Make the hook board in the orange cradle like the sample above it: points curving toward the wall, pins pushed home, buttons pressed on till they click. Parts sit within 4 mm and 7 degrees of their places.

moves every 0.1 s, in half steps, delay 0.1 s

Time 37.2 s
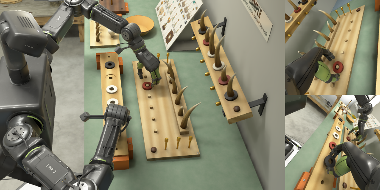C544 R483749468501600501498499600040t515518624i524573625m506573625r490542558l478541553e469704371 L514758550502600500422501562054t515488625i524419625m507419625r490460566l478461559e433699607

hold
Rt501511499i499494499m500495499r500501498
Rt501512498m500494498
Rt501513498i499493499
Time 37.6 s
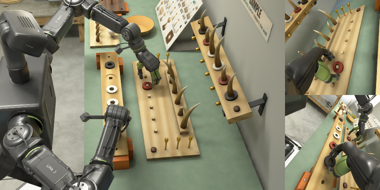C544 R483750468500600501498499600039t515519624i524573625m506573625r490543557l478541552e469705370 L514758550502600500422501563054t515488625i524419625m507419625r490460566l478461559e433699607

Rt501512498l500500499
R498500502i499494499
Rt501511498
Rm500495499
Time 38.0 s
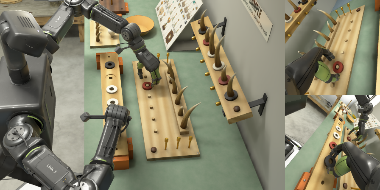C544 R483750469500600501498499600039t515519624i524573625m506573625r490543556l478541551e469705371 L514758550502600500422501563054t515488625i524419625m507419625r490460566l478461559e433699607

Ri499495499
Rt501510498 L498500498
R500504498t501510499 L496508498
R502512500498500500500 L496520500
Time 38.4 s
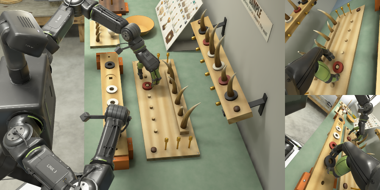C544 R483750469500600501498499600039t515519624i524573625m506573625r490543556l478541551e469705371 L514758550502600500422501563054t515488625i524419625m507419625r490460566l478461559e433699607

R500512500 L498526500500498502500
R500506500 L498524500
R498500502 L498512498
R498500504t500509498m501496499
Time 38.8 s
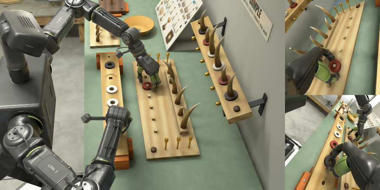C544 R483752469500600500498500600039t515519624i524573625m506573625r490543556l478541551e470705371 L514763550501600500421501562054t515488625i524419625m507419625r490460566l478461559e434701607

R498500502t500508499i499496500 L498498500
R498500498
Rt501510498
Rt501509499 L498498498
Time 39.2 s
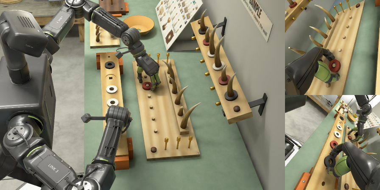C544 R483752469500600500498500600040t515518624i523573626m506573625r490543556l478541551e470705372 L514764550501600500421501562054t515488625i524419625m507419625r490460566l478461559e434701607

R498498498t500505499i500497499m500498499r500500501l501500501
Rt500505499r500499502l501500502
Rt500504500i500498500m500498500 Lt500495500i500505500m500505500
Rt500502500i500499500m500499500r500500499l500500499
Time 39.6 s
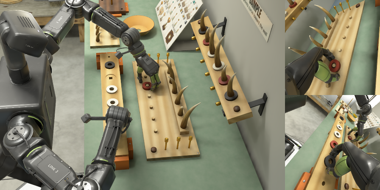C544 R483752469500600500498500600040t515518624i524573625m506574625r490542557l478541552e470706371 L514764550501600500421501562054t515488625i524419625m507419625r490460566l478461559e434701607

Rt500499500i499501500m500501500l499500499 Lt500495500i500505500m500505500
Rt500497500i499503500m500503500 Lt500496500i500504500m500504500
Rt500495500i500505500m500505500 Li500502500m500502500
Rt500494500i500507500m500506500r500498503l501500502 Lt501485497i499507499m499507498r500500498l500500499
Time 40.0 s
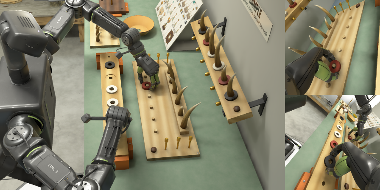C544 R483752469500600500498500600045t515516624i523576626m506576625r490543556l477541551e470706371 L514764550501600500421501562042t515483625i524425625m507425625r490460566l478461559e434701607

Rt500497500r500498506l501498505 Lt502473493i498513497m499512496r500500497l501500497
Rr500500505l501499503 Lt502472492i498514497m499513496r500500497
R498496498r500500503l501498503 L498496500t502476494i499514497r500500497l501499497
R498482498r500500502l501499503 L498482500t502481496i499511498m500511498r500500497
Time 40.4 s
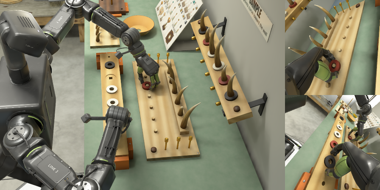C544 R483752469500600500498500600054t515512624i523582625m506581625r490541562l478540555e470706371 L514764550501600500421501562038t515479624i524426625m505426625r490460563l479460557e434701607

R500464500500502500500r500500502l501499503 L496466498t501485497i499509498m501509498r500500497l500500498
R512444510502514498500r500500502e498466508 L480450499500502498500t501488498i499507499m501506499r500500497l500500498
R527434521502528498500r500500502l500500502 L458442501502506500500t500492499i499505500m501505499l500500498
R541446533502544498500 L430448504502510500500t500494499i499504500m500503499r500499497l500499498
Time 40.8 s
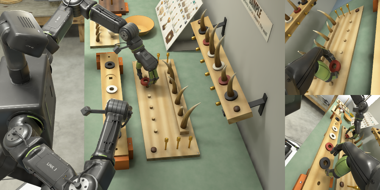C544 R485743470501600501505499600054t515512624i523582625m506581625r490541564l479539558e470702372 L511756550501600500422501563039t515480624i524426625m506427625r490460559l479460554e432700608

R555468543504560498500r500499501 L410462502500512500500t500495499i499503499r500499499
R563482548506566498500r500499501 L396472503500512500500t500496499m500502499r499498500e419528524
R563488548506566498500 L392478503500514500500t500496500i500502500m500501500r499499502l500501502e414536520
R565488546506568498500 L396486503500514502500t500492499i500503500m500503500r500500502
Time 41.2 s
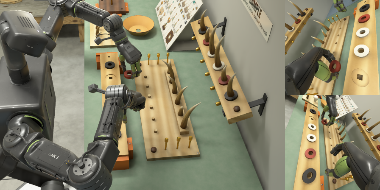C544 R498737480502600504547496588054t515512624i523582625m506581625r490540566l478539560e473692380 L491748551502600501428501569040t515482624i524427625m506427625r490458558l479459552e417704613

R565490546506568500500e524454573 L408496502500512502500t501488498i499506499m500505499r500500501l500500501
R565490546506566500500 L436508502500508502500t501487498m500506498r500499498l500499499
R565490546506566500500 L466516499500506502500t501490498i499505499m500505498l501499498
R565492546508568500500 L486512498t501492499m500504499r500499497
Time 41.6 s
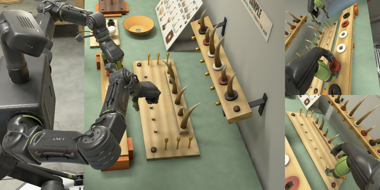C544 R512734491504600506584493554054t515512624i523582625m506581625r490540566l479539560e479683395 L475748552502600500433501575039t515481624i524427625m506427625r490458559l478459553e401714615

R565492546508568500500 Li500504499l500500499
R565490546508568500500e513482608 Lr500500499
R565490546508566502500e507488612
R565490546508566502500e505500616
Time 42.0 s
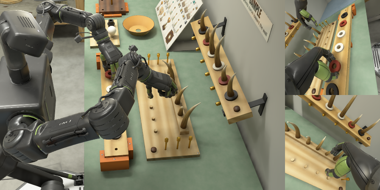C544 R527733501507599510600493506054t515512624i523582625m506581625r490540566l479539560e483679417 L474750552502600500434501575039t515481624i524427625m506427625r490457557l478459552e400716615

R565492546508566502500e503514620 Lt500491499i499505500
R559494544508562502500e501530616 Lt500490499l500499499
R555498541508556504500e503554612 Lr500499499
R543514535508548504500e503568600 L498498496t501492499i499504499
